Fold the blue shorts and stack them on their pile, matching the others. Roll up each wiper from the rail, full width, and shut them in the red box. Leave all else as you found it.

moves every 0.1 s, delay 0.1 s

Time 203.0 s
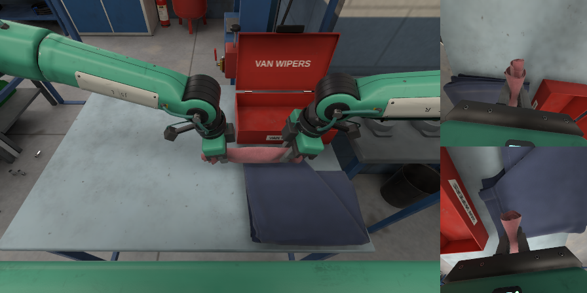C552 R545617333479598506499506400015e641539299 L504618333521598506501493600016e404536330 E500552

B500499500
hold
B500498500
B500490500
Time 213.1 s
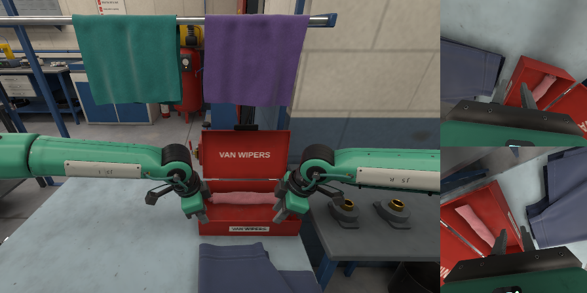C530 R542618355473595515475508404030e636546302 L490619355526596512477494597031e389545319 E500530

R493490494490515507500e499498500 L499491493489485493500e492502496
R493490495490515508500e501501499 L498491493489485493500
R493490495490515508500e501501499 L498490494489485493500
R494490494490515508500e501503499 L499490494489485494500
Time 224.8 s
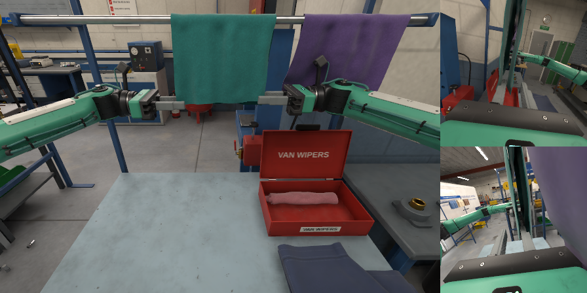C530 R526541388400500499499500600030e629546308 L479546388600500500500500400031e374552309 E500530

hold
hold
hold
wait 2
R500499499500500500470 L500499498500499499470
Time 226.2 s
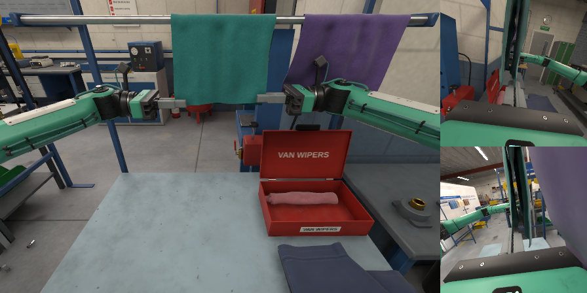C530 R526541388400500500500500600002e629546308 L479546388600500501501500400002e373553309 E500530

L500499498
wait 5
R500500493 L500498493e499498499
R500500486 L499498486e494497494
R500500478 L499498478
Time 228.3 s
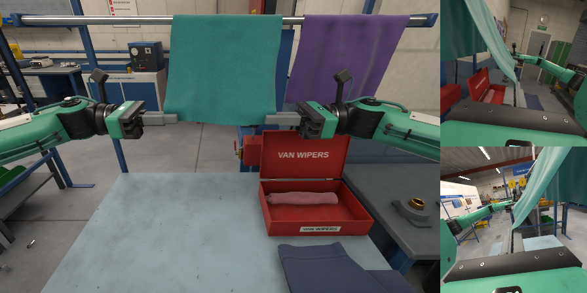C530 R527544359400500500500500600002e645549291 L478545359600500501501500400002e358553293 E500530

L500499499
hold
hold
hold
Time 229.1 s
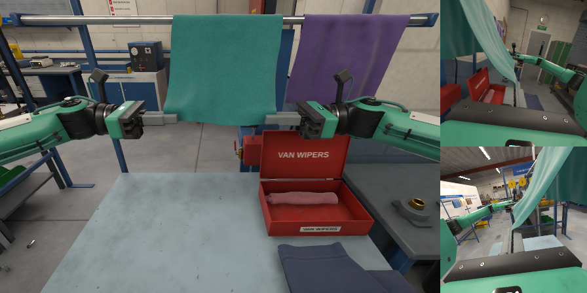C530 R527544359400500499499500600002e645549291 L478545359600500501501500400002e358553293 E500530

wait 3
R501499498 L499499499
hold
R502499499 L498499498
R502499499 L498499498
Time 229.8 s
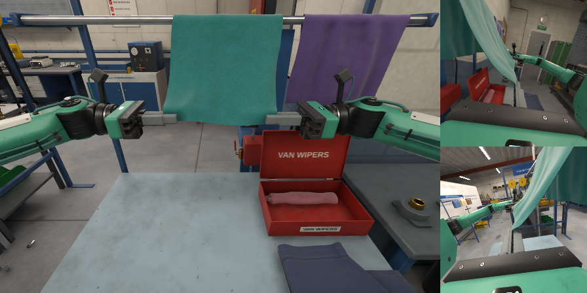C530 R527544359400500500500500600002e645549291 L478545359600500501501500400002e358553292 E500530

R502499499 L498499499
L498499499
R502499499
L498499499
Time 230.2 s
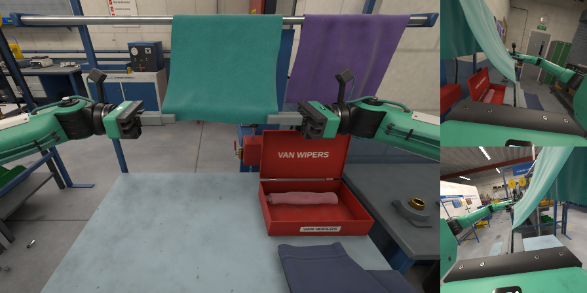C530 R528544359400500499499500600002e646549290 L477545359600500501501500400002e358553292 E500530

hold
L500499499
hold
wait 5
R501499498502500500500 L499499498502500500500
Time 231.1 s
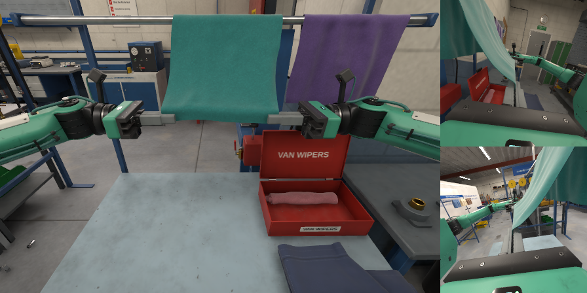C530 R528544359400500499499500600002e646549290 L477545359600500501501500400002e358553292 E500530

R501499498509500500500 L499499498509500500500
R500500499518500500500 L500499499518500500500
R500500499529501500500 L500499499529500500500
R501499499539501501500 L499500499539500501500
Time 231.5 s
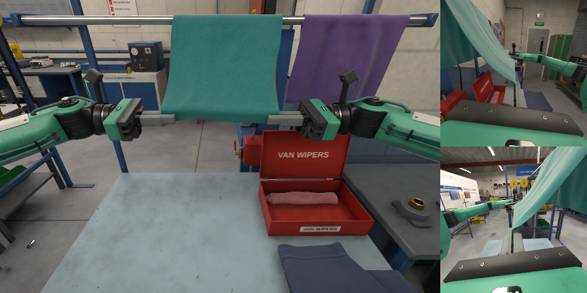C530 R528544359400500500500475597002e646552291 L477545359600500500500525403002e358555292 E500530

R501499498545500501500 L499499499546499501500
R500499499549500501500 L500499499550499500500
R500499499551500501500e498516505 L500499498551500500500
R501499499552500501500 L499499498551500500500
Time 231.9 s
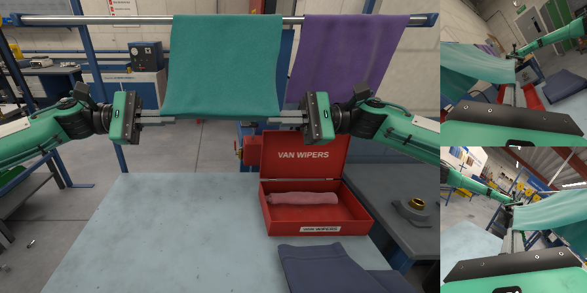C530 R528544359400500500500419558002e646559292 L477545359600500500500582442002e358563294 E500530

R501499498552501501500 L499499498551500500500
R500500498551501501500 L500500499551500501500
R500499499551500501500e497515505 L500499499551499501500e504517504
R501499499552500500500 L499499499552499500500
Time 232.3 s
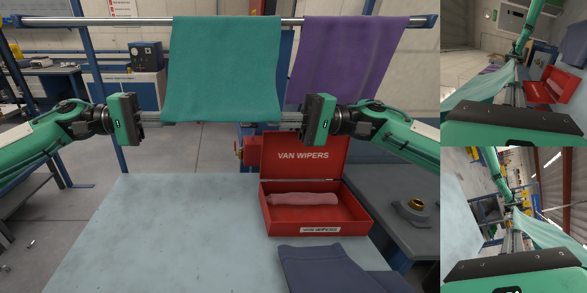C530 R528544359400500499500401487002e645566293 L477545359600501501499599513002e359570295 E500530

R501499499552501501500 L499498498552500500500
R500499498551501501500 L499498499551500500500e506516505
R500499499551500501500 L500499499551500500500
R500499499552500501500 L500500499552500500500
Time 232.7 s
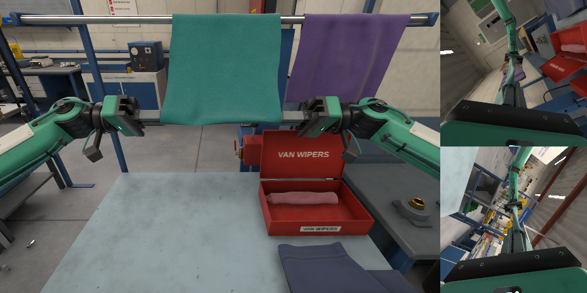C530 R528544359400500500500437422002e643573294 L477544359600500500500563578002e361577297 E500530

R501499499552500501500 L499500499552499500500
R501499498551500501500e493516505 L499499499551499501500
R500499498551500500500 L500499498551500501500
R500499498552500500500 L500499498552500501500
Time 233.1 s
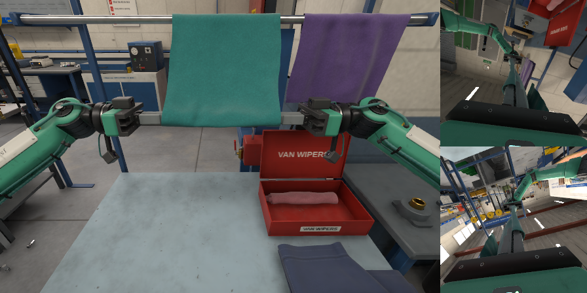C530 R528544359400500500500507400002e641580296 L477544359600500501499492600002e365586298 E500530

R501500499551500501500 L499500499551500500500e511519505
R501499499551500501500 L499499499551500500500
R501499499552500501500 L499499498552500500500
R500499499551500501500e488519506 L500499498551499501500
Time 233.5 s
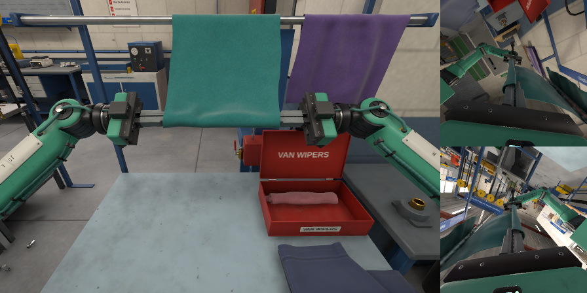C530 R528544359400500500500574432002e637589298 L477545359600500500500426568002e370594300 E500530

R500499499548500501500 L499499499548499501500
R501499498544500500500 L499499499544500501500
R501499498535500500500 L500499499534500500500
R501499499525500501500 L499499499525500500500
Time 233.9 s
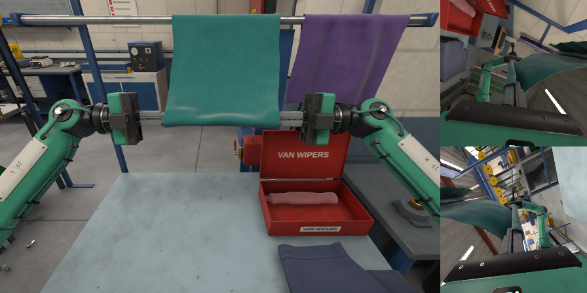C530 R528544359400500500500599488002e632596300 L477545359600500501500401512002e375601302 E500530

R500499499513500501500 L499499498513500500500
L499499498505500500500
hold
hold
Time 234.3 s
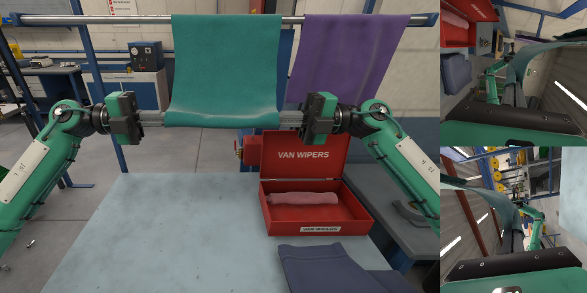C530 R528544359400499500499600500002e631598300 L477545359600500500500400500002e377602303 E500530

hold
hold
hold
hold
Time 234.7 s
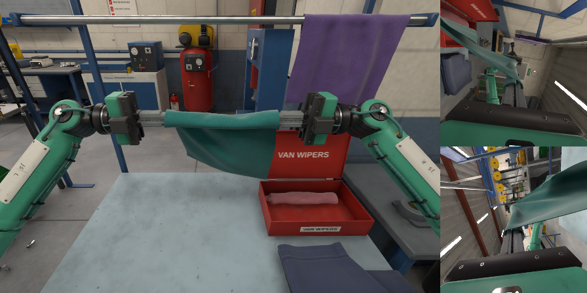C530 R528544359400500500500600499002e631598300 L477545359600500500500400500002e377602302 E500530

hold
hold
hold
hold
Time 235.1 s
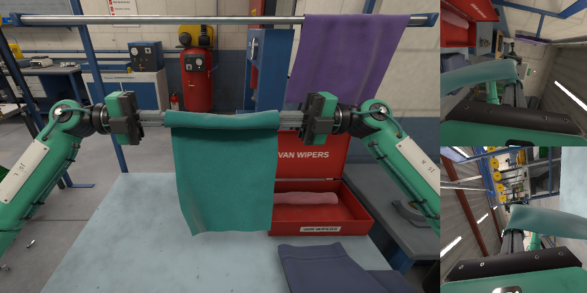C530 R528544359400500500500600499002e631598300 L477545359600500500500400500002e377602303 E500530

hold
hold
hold
hold
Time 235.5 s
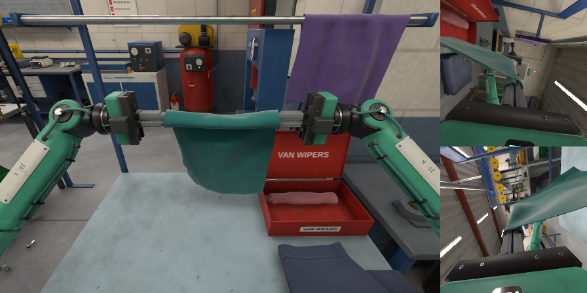C530 R528544359400500500500600499002e631598300 L477545359600500500500400500002e377602303 E500530

hold
hold
hold
hold
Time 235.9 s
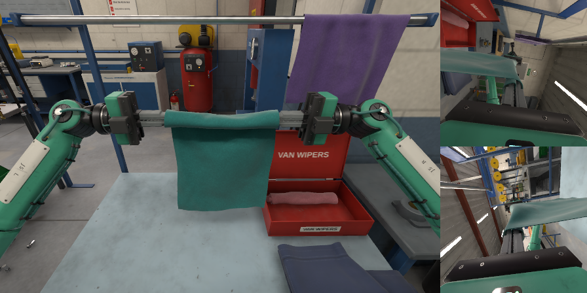C530 R528544359400500500500600499002e631598300 L477545359600500500500400500002e377602303 E500530

hold
hold
hold
B500507500
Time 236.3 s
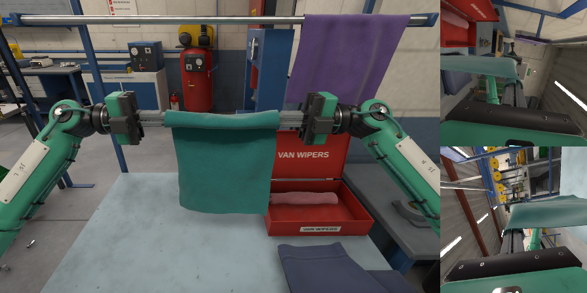C530 R528544359400500500500600499002e631598300 L477545359600500500500400500002e377602303 E500530

B499521500
B498537501
R493498498501500499500 B497549501
B497556501
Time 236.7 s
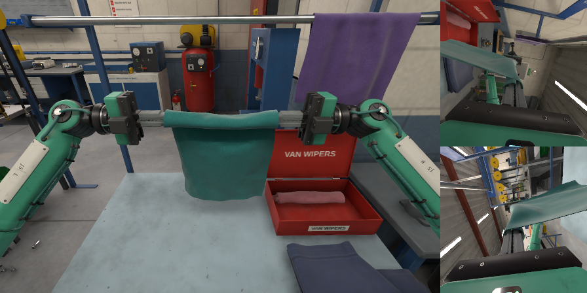C530 R527544359400500500500600500002e630597300 L476545359600500500500400500002e375603302 E500530

B497558501
B497553501
B498545501
B498533501
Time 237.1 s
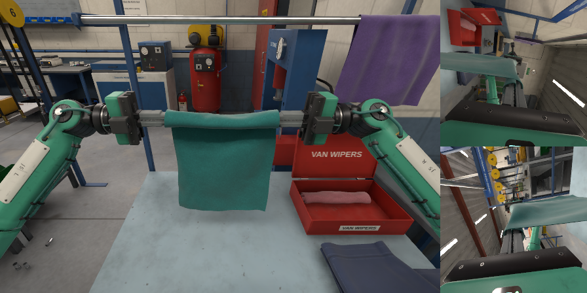C530 R528544359400500500500600500002e632598300 L477545359600500500500400500002e378602303 E500530

B499517501
hold
hold
hold
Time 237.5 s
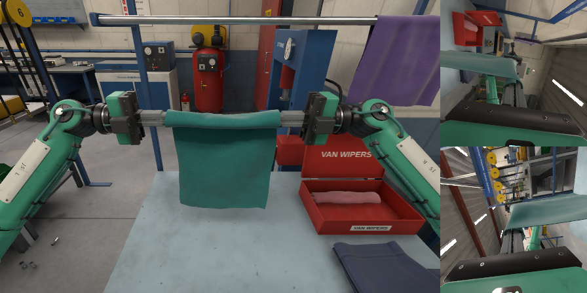C530 R529544359400500500500600500002e631598300 L478545359600500500500400500002e377602303 E500530

hold
hold
hold
hold
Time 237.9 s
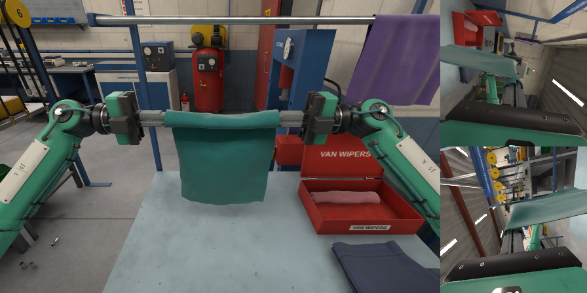C530 R528544359400500500500600500002e631598300 L477545359600500500500400500002e377602303 E500530

hold
hold
hold
hold
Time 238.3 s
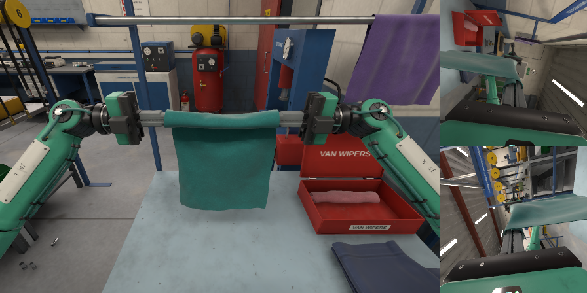C530 R528544359400500500500600500002e631598300 L477545359600500500500400500002e377602303 E500530

R500499499 L500499499
hold
hold
R500499498
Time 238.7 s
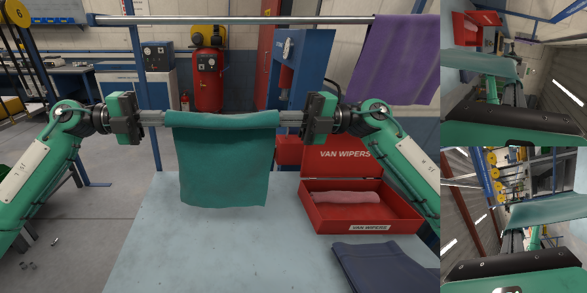C530 R528544359400500500500600500002e631598300 L477545359600500500500400500002e377602303 E500530

hold
hold
hold
hold
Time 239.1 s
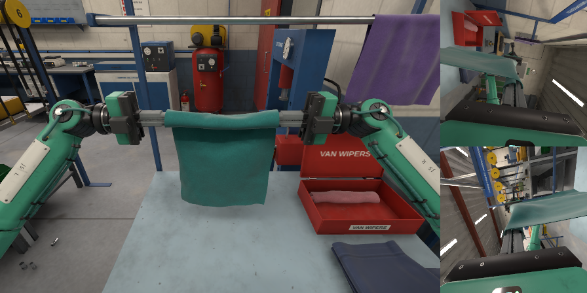C530 R528544359400500500500600500002e631598300 L477545359600500500500400500002e377602303 E500530

hold
hold
hold
hold
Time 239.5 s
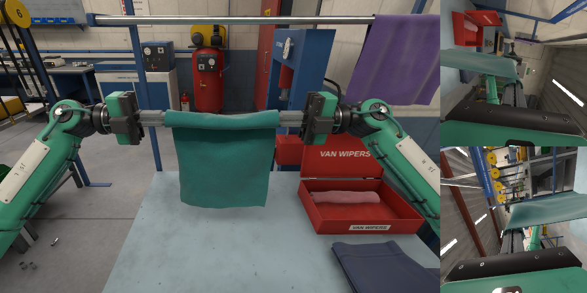C530 R528544359400500500500600500002e631598300 L477545359600500500500400500002e377602303 E500530

hold
hold
hold
Re504494499
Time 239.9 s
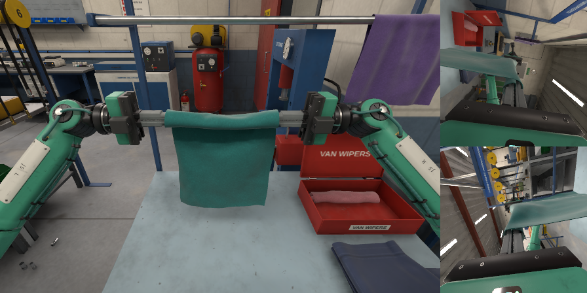C530 R528544359400500500500600500002e631598300 L477545359600500500500400500002e377602303 E500530

Re513480496
Re517473494
Re516471494
R500499498e515469494
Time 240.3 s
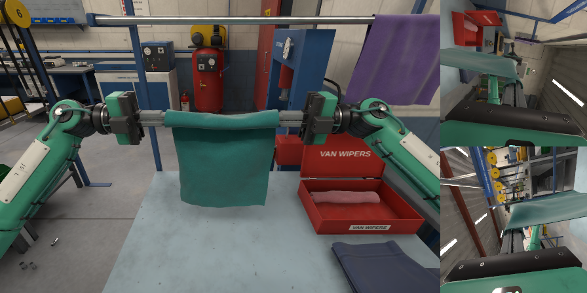C530 R528544359400500500500600500002e637588298 L477545359600500500500400500002e377602303 E500530

Re513470494
Re511472494
R500499499e509472495
Re508472495
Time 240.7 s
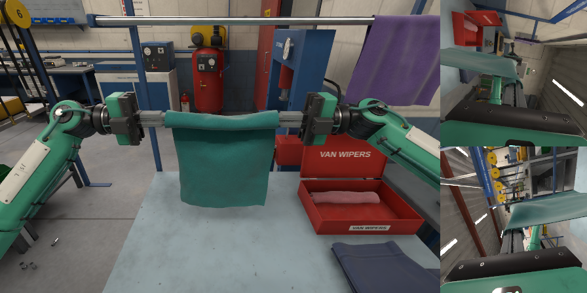C530 R528544359400500500500600500002e643576295 L477545359600500500500400500002e377603302 E500530

Re506474496
hold
hold
hold
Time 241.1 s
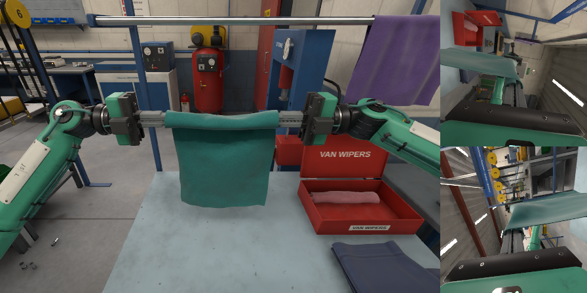C530 R528544359400500500500600500002e644569293 L477545359600500500500400500002e377603303 E500530

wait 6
R500501492499500500500 L500501492500500500500
R500503485 L500504485499500500500
R501506477499500500500e510501486 L500507476498500500500
R501509471498500500500e511502483 L500509472498501500500
